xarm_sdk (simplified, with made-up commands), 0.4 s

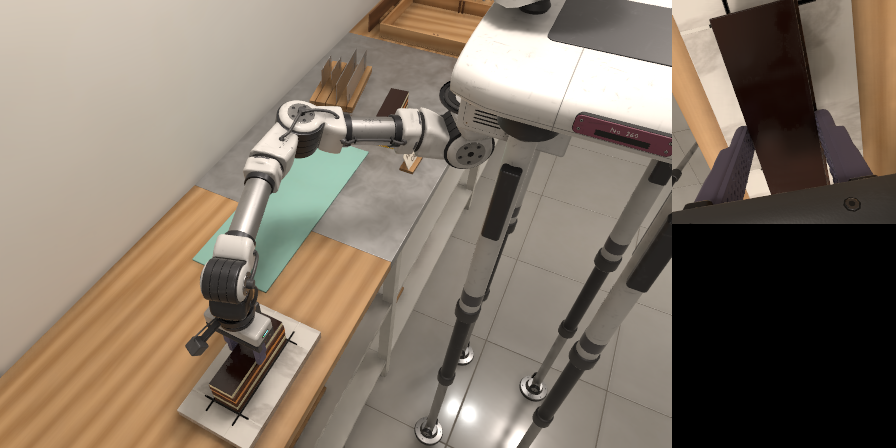R 440 570 97, 0 0 -100, 100 0 0, 50. Base. Camera 46 905 984, 33 -58 -74, -88 -47 -2
arm.set_servo_cartesian([439.9, 569.7, 97.2, 179.8, 0.1, 90.3])
arm.set_gripper_position(389)
base.move(0.0, 0.0, 0.0)

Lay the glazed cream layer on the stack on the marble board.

arm.set_gripper_position(497)
